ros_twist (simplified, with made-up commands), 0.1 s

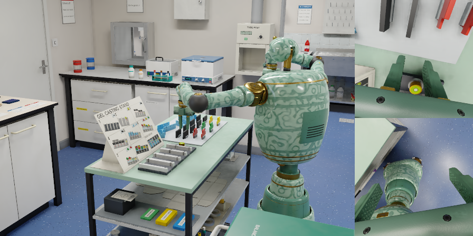R 409 -216 237, 0 0 -100, 0 -100 0, 110. L 350 467 93, -1 1 -100, -81 -59 0, 30. Base. Camera -1421 1541 741, 83 -48 -28, -50 -86 0

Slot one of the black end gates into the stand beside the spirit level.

right_twist: {linear: {x: 0.000, y: 0.000, z: 0.000}, angular: {x: 0.00, y: 0.00, z: 0.00}}
right_gripper: {position: 0.110}
left_twist: {linear: {x: 0.120, y: -0.088, z: -0.029}, angular: {x: 0.00, y: 0.00, z: 0.00}}
left_gripper: {position: 0.030}
cmd_vel: {linear: {x: 0.000, y: 0.000}, angular: {z: 0.00}}
